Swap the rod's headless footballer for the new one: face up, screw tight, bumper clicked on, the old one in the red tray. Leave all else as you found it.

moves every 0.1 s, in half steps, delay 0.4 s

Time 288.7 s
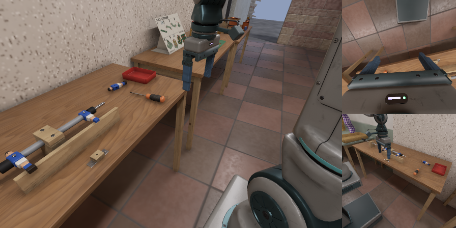C536 R524559372500600499438500421110e548471294

hold
B500500497
B500500491
B500500481
B500500470
R502500500 B500500460
B500500451
B500500444
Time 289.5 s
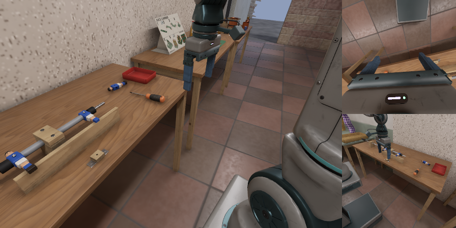C536 R526559373500600499436500423110e549471294

B500500437
B500500431
R502500500 B500500425
B500500420
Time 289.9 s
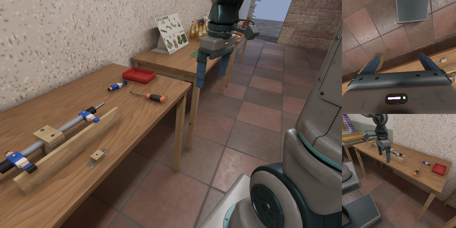C536 R537559377500600499428500430110e551471295

B500500417
B500500415
B500500413
B500500413
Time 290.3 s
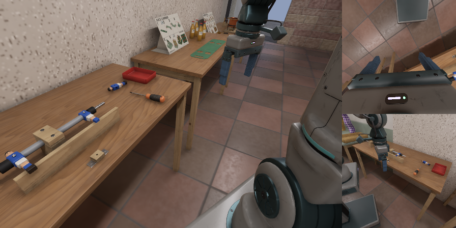C536 R558559380500600499416500446110e555471297

B500500414
B500500417
B500500420
B500500425
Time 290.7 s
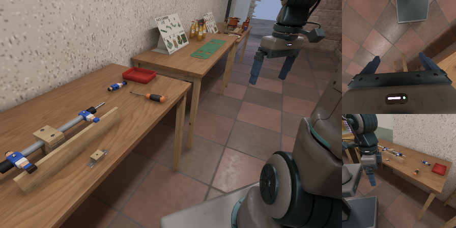C536 R583559378500600499405500468110e560471299

B500500431
B500500438
B500500446
B500500454
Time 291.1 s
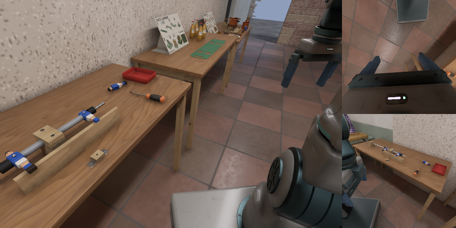C536 R607559371500600499400500491110e566471299

R500500502 B500500463
B500500472
B500500481
R498500500
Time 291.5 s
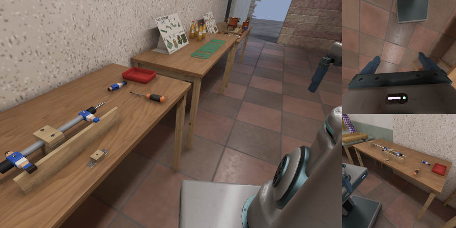C536 R622559362500600499400500508110e570471298

hold
hold
hold
hold
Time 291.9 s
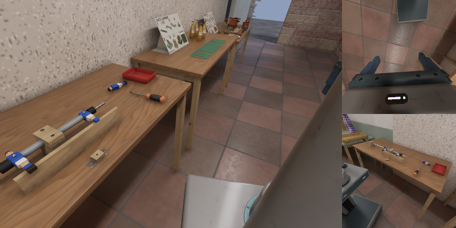C536 R629559357500600500401500516110e572471297

B502500500
B512500500
B528500500
B543500500
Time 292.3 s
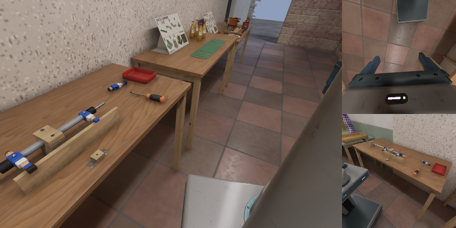C536 R628559357500600499401500516110e572471297

B554500500
B558500500
B557500500
B549500500
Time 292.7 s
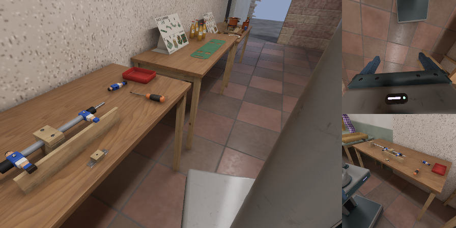C536 R629559364500600500401500516110e573471302

B537500500
B521500500
B508500502
B502500508
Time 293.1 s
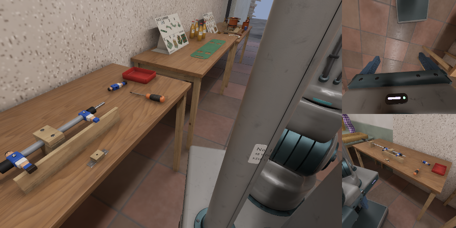C536 R633559387500600499401500516110e576471325

B503500517
B506500526
B509500534
R498500502 B512500542
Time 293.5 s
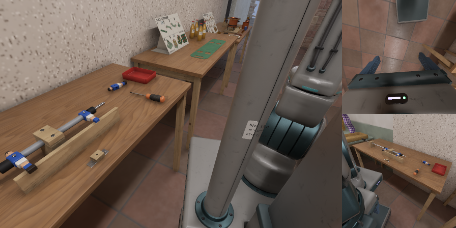C536 R634559395500600499401500515110e578471335

B515501550
B517501557
B518501563
B519501568
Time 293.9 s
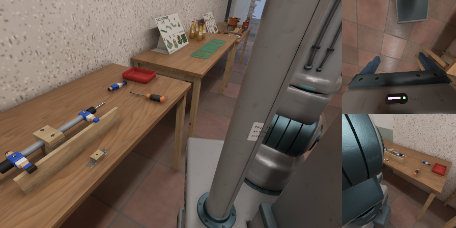C536 R628559403500600500400500508110e577471338

B521501574
B523502578
B524502582
B525502585
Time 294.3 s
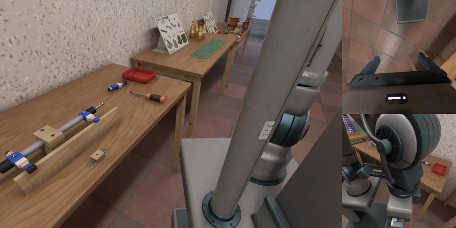C536 R610559420500600499401500489110e572471348

B525502586
B525502588
R498500500 B525502588
B525502588
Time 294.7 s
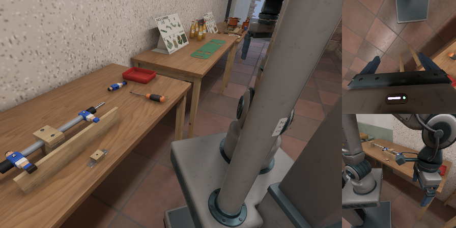C536 R588559435500600499405500469110e567471355

B525502586
B524502583
B523502579
B522502575
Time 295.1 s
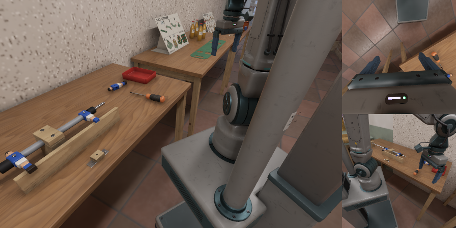C536 R558559446500600499416500446110e557471363

B521502570
B519502564
R502500500 B517502558
B515501551
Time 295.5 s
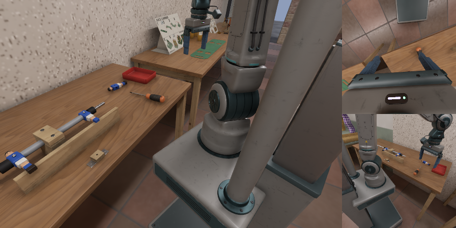C536 R527559450500600499431500428110e546471369

B513501543
B510501535
B508501528
R502498500 B505501520
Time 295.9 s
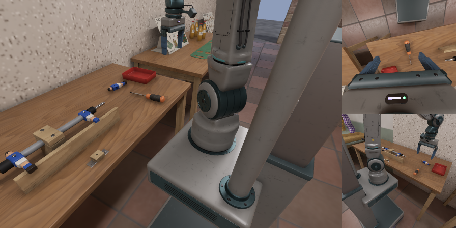C536 R503559447500600499445500416110e536471371

B503501512
hold
R502500500
hold
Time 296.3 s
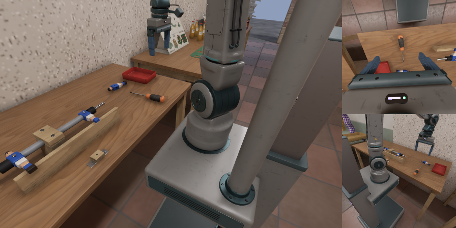C536 R491559444500600499454500411110e530471372

hold
hold
R478508482500514500490 B500500500
R455516463500532500500
R432524441500548500500
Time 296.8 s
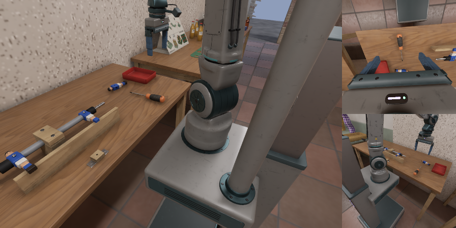C536 R490559444500600499454500411110e530471372

R420528431500558500500
R410532425500562502500
R409534423500564502500
R411532423500564502500
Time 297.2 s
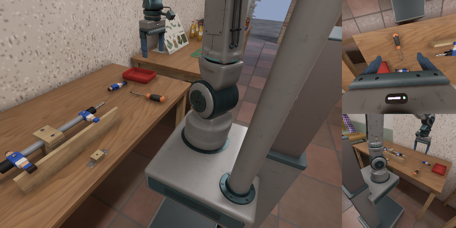C536 R484561439501600500442500419100e529471372

R411532423498564500500
R409532423498564500500
R409534423500566502500
R411532423500566502500
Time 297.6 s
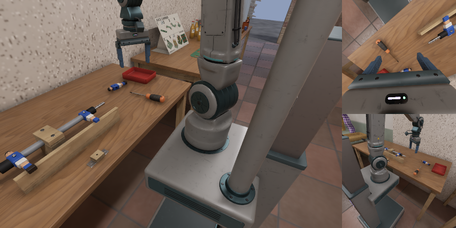C536 R466568424500600500412500452100e526471372

R411532423500564502500
R412532426500562502500
R418530431500560502500
R436522445498548502500
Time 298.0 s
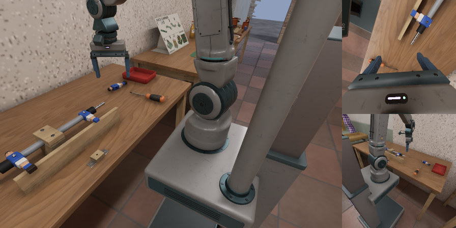C536 R447575409501600500400501496100e517473375

R457516463498532502500
R478508482500516500500
R493502495500506500500
hold
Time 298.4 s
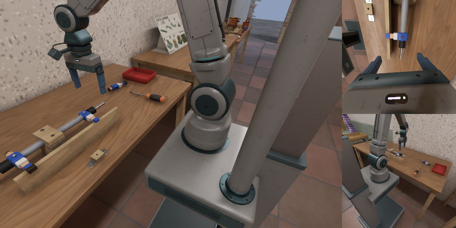C536 R429581394500600500408500538100e504477378

hold
hold
hold
hold
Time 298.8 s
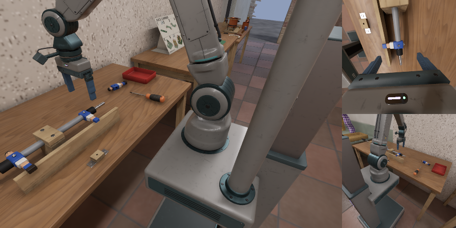C536 R425583391501600500412501548100e498479377

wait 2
R505524509500498500460
R510548516500498500460
R509562518500498500460
R508562513500500500487
R505558509
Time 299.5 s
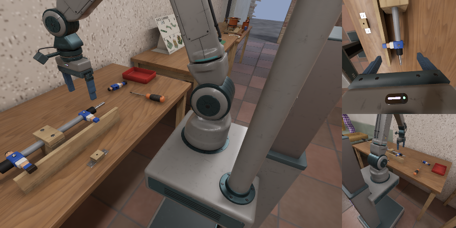C536 R425583391500600500412500548100e499479377

R503556505e475516518
R500548500e477516517
R500540500
R500524500
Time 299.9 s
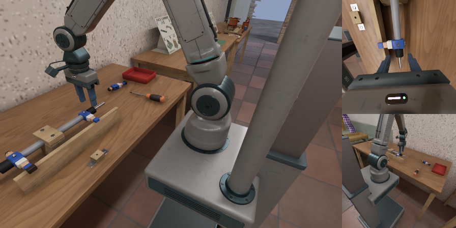C536 R427595394501600500412501547048e494481380

hold
hold
R500500500500500502470
hold
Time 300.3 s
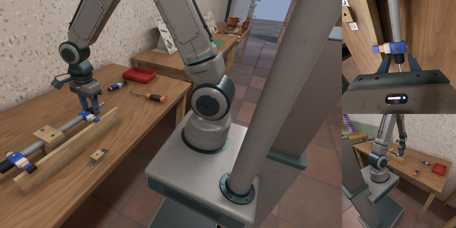C536 R427605394501600500412501547048e489485383

hold
hold
hold
hold
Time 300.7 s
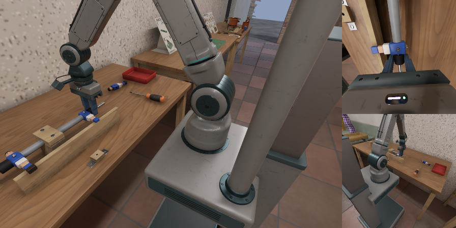C536 R427605395500600500412500547027e488485384

R507500507
R512500516
R519500531
R524500540500500498500
R530498553
R535500562
R535500564
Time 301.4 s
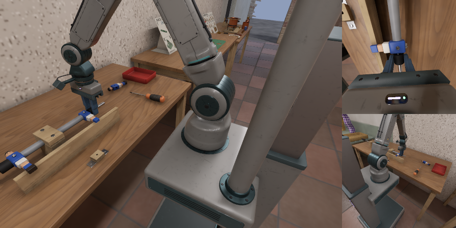C536 R427605396499600500412499547027e489485384

R533500562
R530502555
R527510549
R517532533
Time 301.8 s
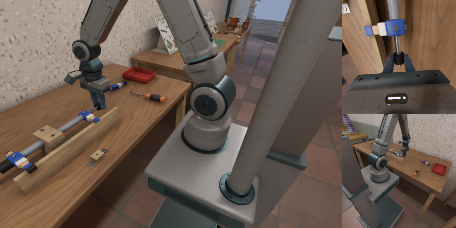C536 R433605406500600500412500547027e492484388

R508550515
R501552504
R500542500
R500532500
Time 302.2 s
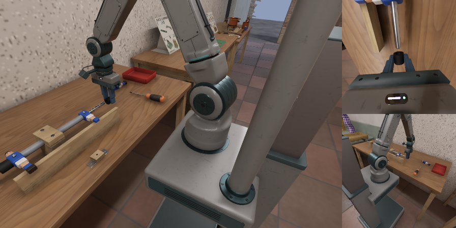C536 R439606417500600499412500547027e495484392

R500524500
R500514500
hold
hold
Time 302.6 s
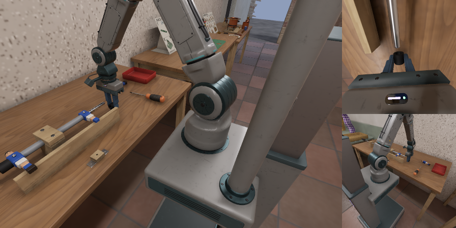C536 R440616419500600500412500547027e489488396

hold
R500500500500500500515
hold
hold
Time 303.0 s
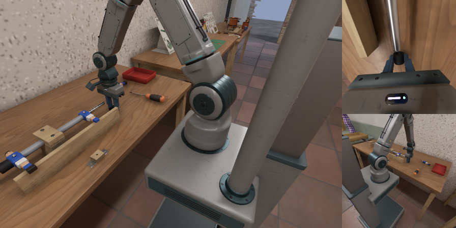C536 R440619419500600500412500547027e487490397

hold
hold
hold
hold
R500472500
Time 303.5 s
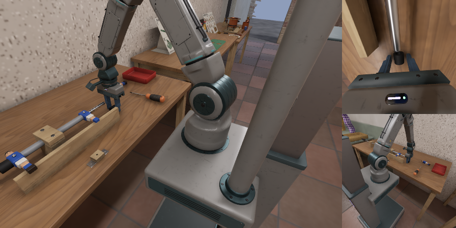C536 R440619419500600500412500547042e487490397

R498440498500504500500e537472483
R497410493500532500500e548460463
R492398485500564500476e545458446
R473410453500590500500e526466435
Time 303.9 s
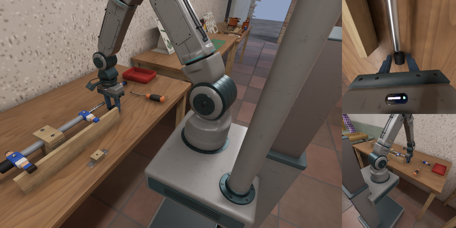C536 R440619419500600500412500547042e487490397

R459436423500602500500
R448470403498606498500
R449490401498602500500
R461500423500578500500
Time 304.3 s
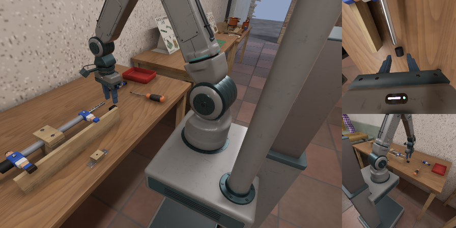C536 R440603418500600500424500565037e496483390

R475502452500550500500
R485502469500534500500
R486502474500530500500
R486502472500530500500
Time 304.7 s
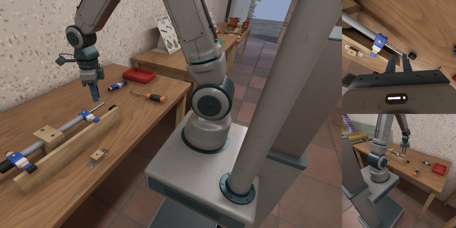C536 R430594400500600500487500599018e494480378

R486510475500522500500
R490520484500514500500
R497518495
R501508496500502500500
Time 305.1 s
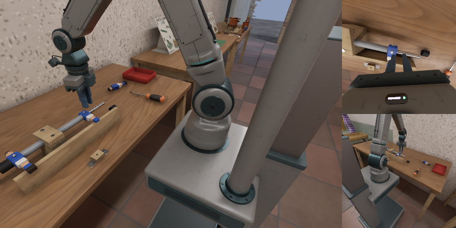C536 R426595392500600500518500598018e491481371

R500500498
hold
hold
hold
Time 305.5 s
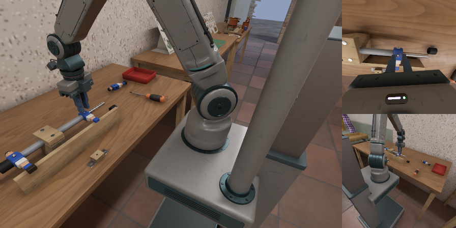C536 R423598388500600500529500596018e486483362

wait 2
R500502500
R496504497e494504489
R494506497e490506484
R496508497e492506487
R500508502e494506489
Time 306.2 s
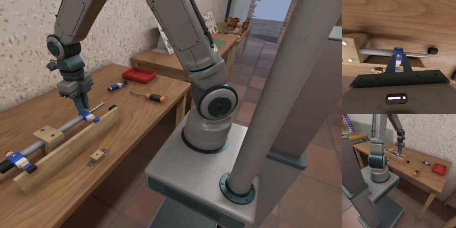C536 R423598388500600500529500596018e486484362

R502506502e494504489
R500506500e494504489
R500506500e496504489
R500506500e496504489
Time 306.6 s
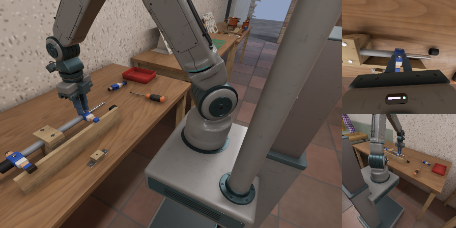C536 R423599387500600500529500596018e485485360

R500500500
hold
hold
hold
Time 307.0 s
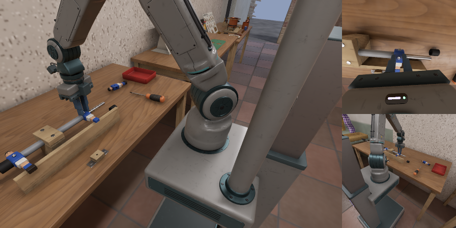C536 R423600387500600500529500596018e483486357

hold
hold
hold
R500498500
R502498500500500500489
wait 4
